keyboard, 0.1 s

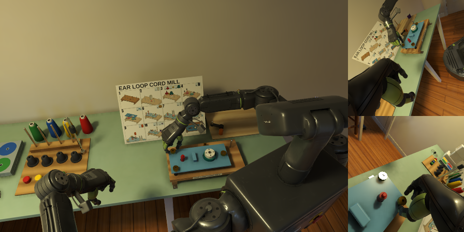R -32 902 687, 0 100 0, -88 0 -48, 18, tips 15 24 124, 15 71 125, 7 44 74, -10 40 66, -21 39 60. L -253 774 404, 1 100 0, -61 0 -79, 25, tips 15 -19 125, 15 -74 125, 7 -44 74, -10 -40 66, -21 -39 60. Base. Camera 1770, -2 71 70, 100 3 0

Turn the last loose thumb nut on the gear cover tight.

R> f1 q10 x1 L> x1
